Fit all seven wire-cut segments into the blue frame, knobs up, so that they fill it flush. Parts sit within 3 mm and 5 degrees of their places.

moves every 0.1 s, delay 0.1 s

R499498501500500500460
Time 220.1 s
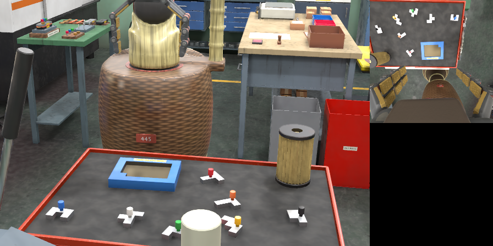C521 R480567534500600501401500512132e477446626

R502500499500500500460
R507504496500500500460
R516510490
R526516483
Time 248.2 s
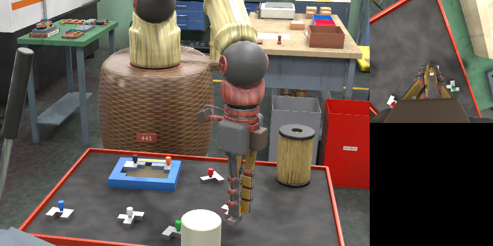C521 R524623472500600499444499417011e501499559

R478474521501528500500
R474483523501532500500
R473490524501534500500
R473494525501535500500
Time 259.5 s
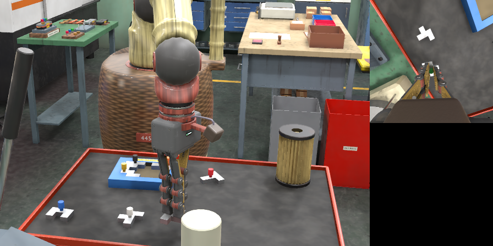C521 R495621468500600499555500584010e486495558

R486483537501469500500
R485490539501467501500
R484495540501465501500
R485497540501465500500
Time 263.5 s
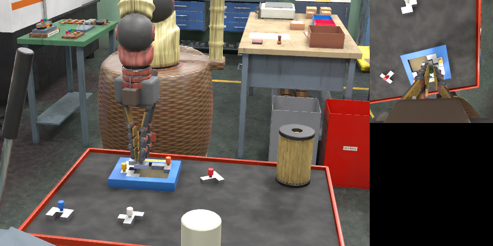C521 R473623528500600500405500531010e475468589

R499503501
R499503501
R499503501
R499502501
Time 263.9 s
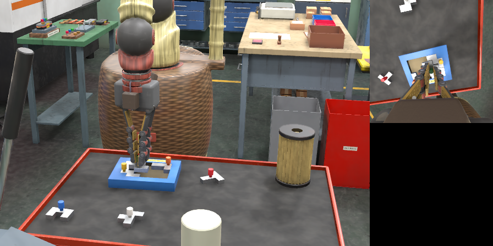C521 R473625528500600500405500531010e475469588

R499501501
R499501501
R499502501
R498502501
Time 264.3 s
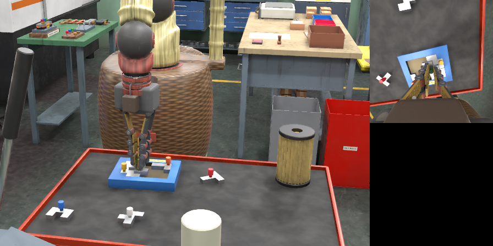C521 R473627528500600500405500531010e475470587

R498501501
R498500501
R498500502
R498500502
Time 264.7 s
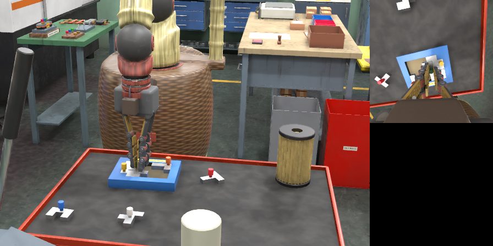C521 R473628528501600500405501531010e474471586

R499500501
hold
hold
R499498501
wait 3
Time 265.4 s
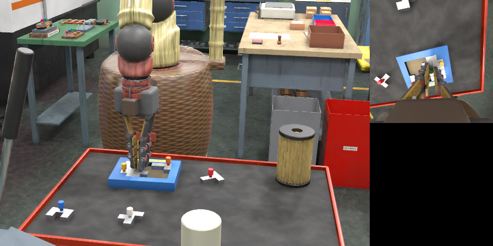C521 R473628528501600500405500531010e474471585

R499499501500500500510
R499499501500500500509
hold
hold
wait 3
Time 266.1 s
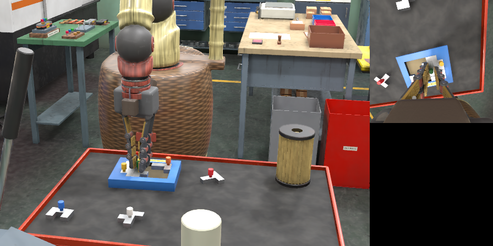C521 R473629528501600500405500531019e474471585

hold
R499496501
R499491502
R500486502499500500513
R504483501499501500500
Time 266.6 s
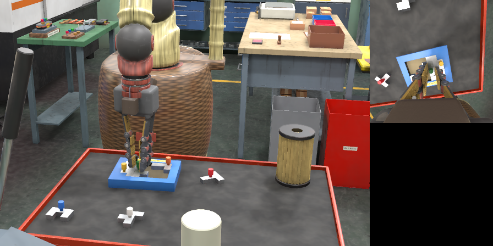C521 R473627528500600500405500531019e474470586

R512482500500504500500
R527485498501509500500
R541490497500513500500
R551495496500517500500
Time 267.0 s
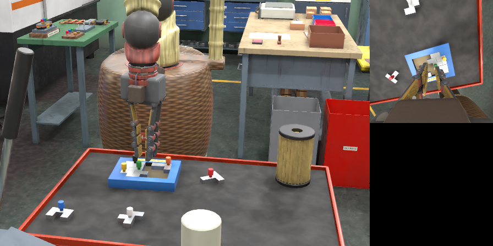C521 R479621527500600500407500537022e478467590

R555498496500519499500
R554500495500518499500
R549502496500516499500
R539506497500513499500
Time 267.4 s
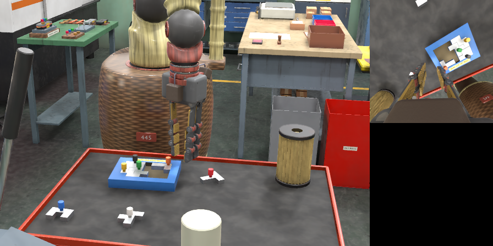C521 R502620525499600500420499560032e489468589

R528509498500510499500
R515509499500506498500
R505508501
R500503501499500499500
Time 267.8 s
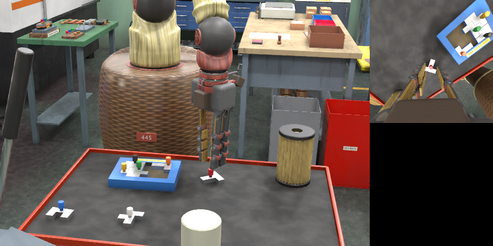C521 R515624524499600501430499572032e496472586

hold
R499498501
hold
R499500501
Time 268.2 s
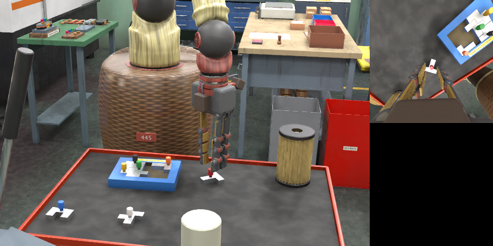C521 R515625524500600500430500572032e496472586

R499502501
R499506501500500500493
R499509501
R499511501
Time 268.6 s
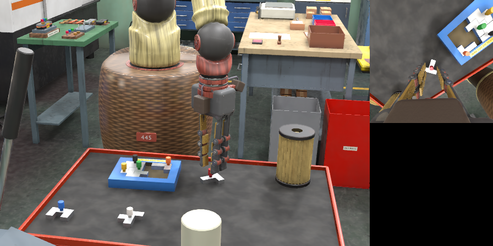C521 R515626524500600500430500572032e497473585

R499508501
R499504501
R499501501
hold
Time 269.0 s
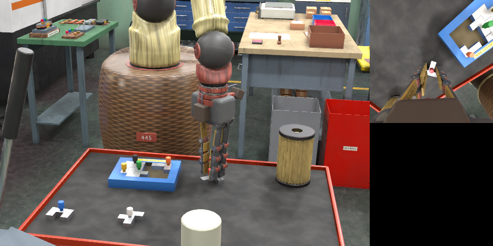C521 R515631524500600500430500572025e497476582

hold
R499498501500500500475
hold
hold
hold
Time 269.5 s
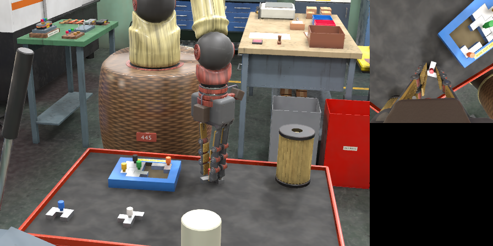C521 R515631524500600500430500572025e497476582

hold
hold
hold
hold
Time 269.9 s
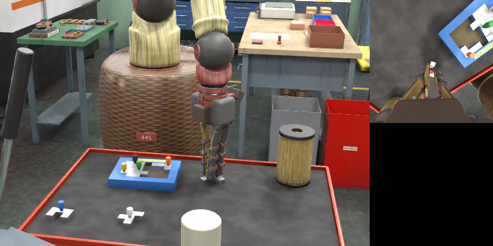C521 R515631524500600500430500572011e497476582

hold
hold
R499491502
R499483502
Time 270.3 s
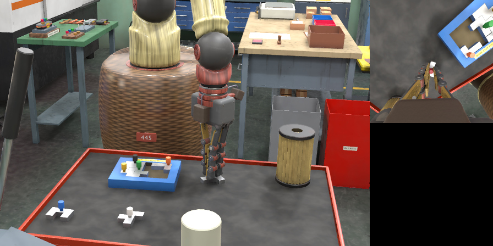C521 R515631524500600500430500572010e497476582

R497472501500496500500
R495467502500490500500
R491470503500480500500
R486478504500472500500
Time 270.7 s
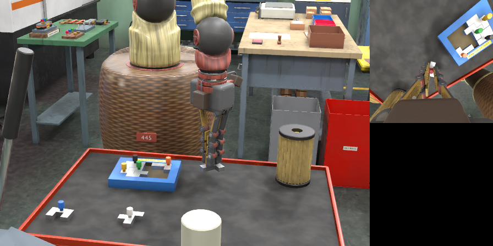C521 R514622524500600500425500567010e495470588

R484485503500467500500
R483490504500465500500
R483493505500464501500
R483494505500464501500
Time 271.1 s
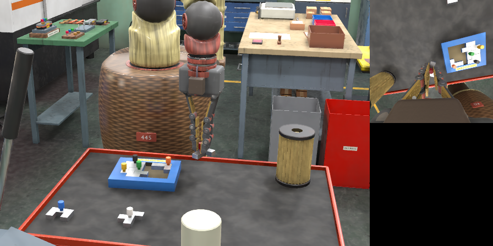C521 R508615525501600500403501526010e491466592

R483495505500463501500
R483496505500463500500
R483497505500464500500
R483497505500464501500
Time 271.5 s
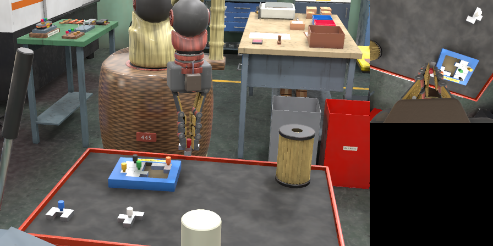C521 R501614527500600500404500472010e487464594

R483498504500463501500
R483498504500463501500
R483499505500464500500
R483499505500464500500
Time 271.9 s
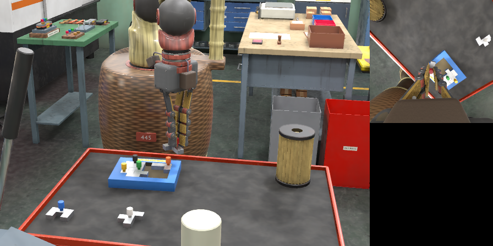C521 R494614528500600500433500426010e484464595

R483500505500464501500
R483501504499465501500
R485503504500468500500
R487503504500472500500
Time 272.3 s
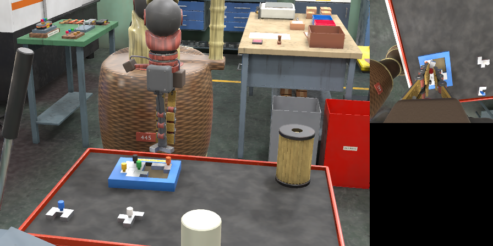C521 R487615530500600500480500402010e481463596

R489505504500477501500
R492506503500482501500
R495507502500489500500
R497506501499495500500
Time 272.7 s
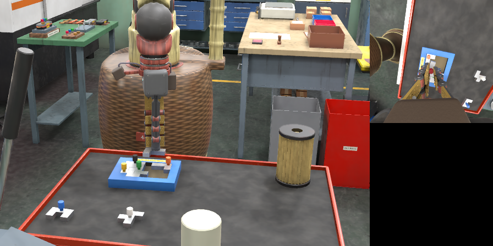C521 R482618531500600500515500401010e479465594

R498503501
R499500502500500500500
hold
hold
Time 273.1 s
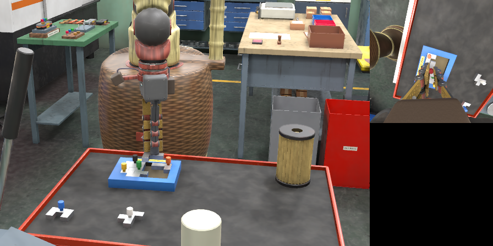C521 R482620531500600500520500402010e479466593

hold
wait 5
R499500501
R499502501
R499503501
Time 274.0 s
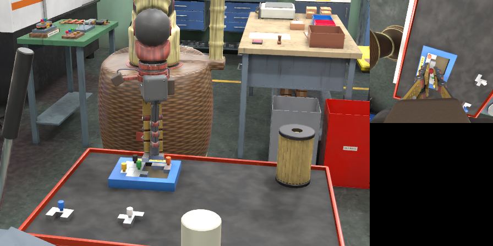C521 R482621531500600500520500402010e479466593

R499503501
R499503501
R499503501
R500503501
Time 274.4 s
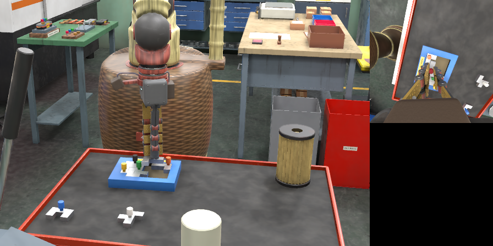C521 R482623531500600500520500402010e479467591

R500503502
R499503501
R499503501
R499502501
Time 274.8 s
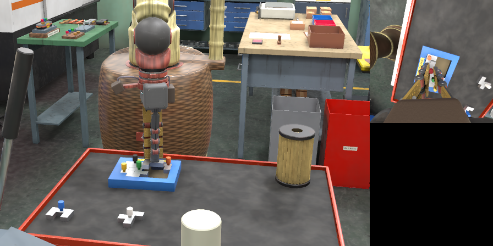C521 R482625531500600500520500402010e479468590

R499502501
R499502501
R499503501500501500500
R499501501
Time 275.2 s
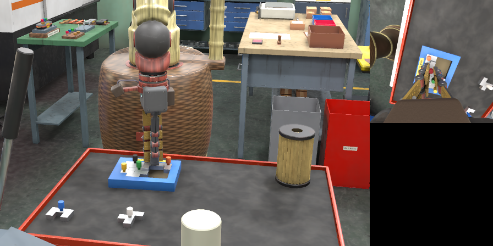C521 R482627531500600500519500402010e479469588

R499500502
R498500503
R498501502
hold
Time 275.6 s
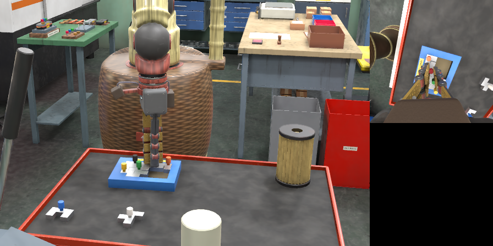C521 R482628531500600500519500402010e479470588

R499501501
hold
hold
R499498501
hold
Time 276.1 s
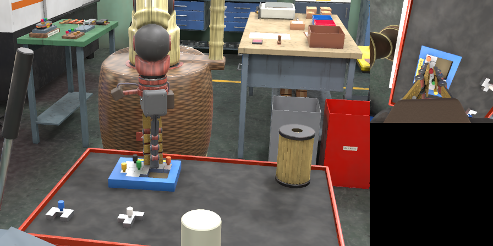C521 R482629531500600500519500402010e479471587

hold
hold
R499498501500500500510
hold
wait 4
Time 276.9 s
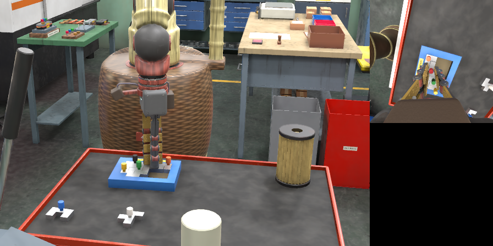C521 R482629531500600500519500402019e479471587

hold
R499493502
R499487501500499500512
R498482498
R497481492500498500500
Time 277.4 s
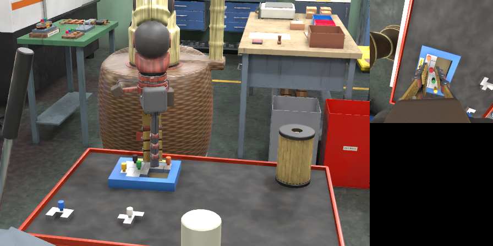C521 R482626531500600500519500402020e479469589

R495484478500494500500
R493489464500490500500
R490494452500487500500
R489497447500485500500
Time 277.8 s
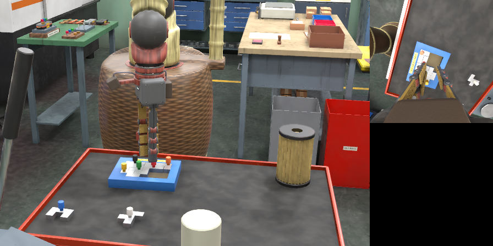C521 R480620522500600500528500404032e478469587

R488498445499485500500
R489498446499485500500
R489499449499485500500
R490502454499487500500
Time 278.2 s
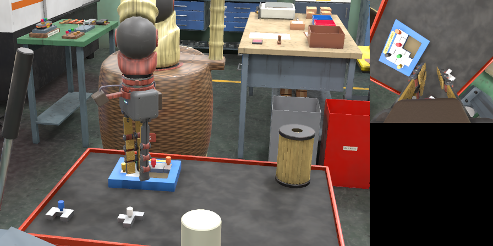C521 R475620498500600501548501412032e476478574

R492506463499490500500
R494508473498492500500
R497509485498495500500
R498507495
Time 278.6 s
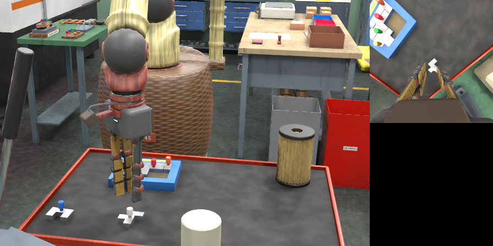C521 R472623480500600501562501422032e474489564

R499504501
hold
hold
hold
